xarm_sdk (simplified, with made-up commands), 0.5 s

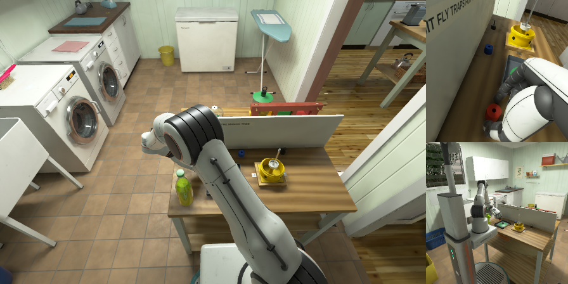R 609 218 33, 34 -7 -94, -20 -98 0, 25, tips 21 34 176, 22 99 178, 9 62 105, -14 57 94, -30 55 84. Base. Camera 20 155 827, 67 -3 -74, -4 -100 0
arm.set_servo_cartesian([609.3, 218.2, 33.3, 179.9, -20.3, -11.2])
arm.set_gripper_position(159)
arm.move_thumb(21.4, 33.6, 176.4)
arm.move_index(21.6, 98.5, 178.2)
arm.move_middle(9.1, 62.2, 105.3)
arm.move_ring(-14.0, 57.3, 93.6)
arm.move_little(-30.3, 55.4, 84.4)
base.move(0.0, 0.0, 0.0)

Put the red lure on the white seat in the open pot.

arm.set_servo_cartesian([609.3, 218.2, 33.2, 179.9, -20.2, -11.2])
arm.set_gripper_position(84)
arm.move_thumb(21.5, 40.2, 176.5)
arm.move_index(21.8, 87.8, 178.3)
arm.move_middle(8.9, 62.8, 104.5)
arm.move_ring(-14.0, 57.3, 93.5)
arm.move_little(-29.7, 55.2, 83.9)
